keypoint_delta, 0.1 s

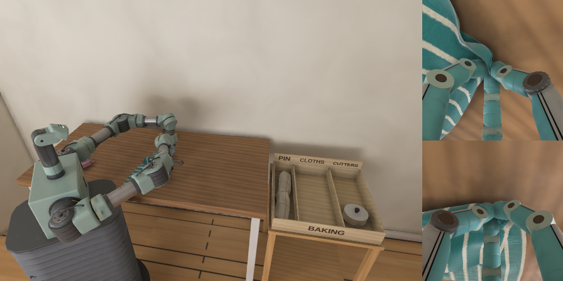R -273 1000 1144, -7 100 1, -65 -3 -76, 0, tips 0 -5 146, 6 3 146, -10 4 149. L -276 999 1367, -7 100 -1, 43 4 90, 0, tips 0 5 148, 10 -8 148, -6 -4 148. Base. Camera 1880, -1 55 83, 100 2 0

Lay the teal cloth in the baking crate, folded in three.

R498487500508501509492500491t500514491i481489486m525487483 L498487500505500511494499487t500482490i479515486m521512485 B500500500
